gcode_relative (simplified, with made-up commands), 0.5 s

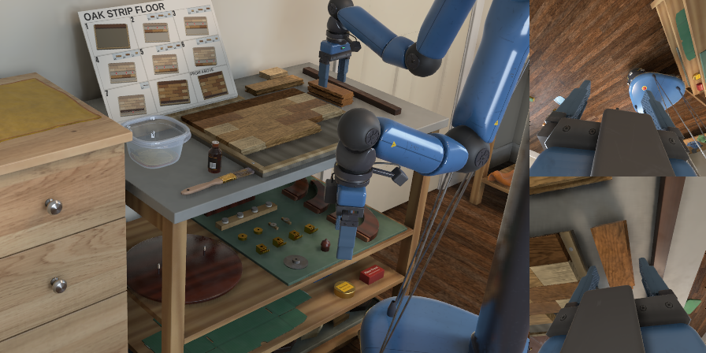R 386 -513 861, 0 0 -100, -68 -74 0, 74. L 381 457 888, 0 0 -100, 0 -100 0, 94. Base. Camera 500 1690 1626, 3 -89 -45, -100 -7 7

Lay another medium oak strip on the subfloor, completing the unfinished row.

T1 G91 G1 X0.6 Y0.0 Z-23.2 A0.2 B0.0 C0.3 S62.0
